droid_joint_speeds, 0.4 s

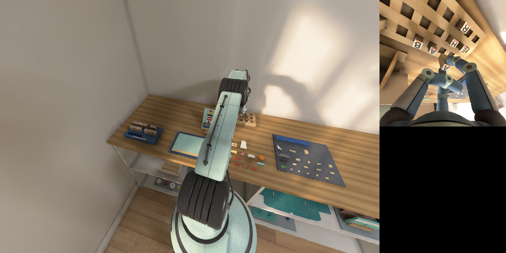R joints 95 67 45 -11 66 84, -138 -698 103, -26 -3 -97, -96 -9 26, 26, tips 0 29 102, 15 8 150, -15 8 150. Torso joints 314. Base. Head -73 46. Camera -9 133 728, 20 -67 -72, -96 -28 0

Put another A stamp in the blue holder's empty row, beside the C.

[-0.34, -0.29, 0.39, 0.02, -0.25, -0.48, 0.92, 0.000, 0.000, 0.000, 0.000, 0.000, 0.000, 0.000, 0.000, 0.000, 0.000, 0.000, 0.000, 0.000, 0.00, 0.00]
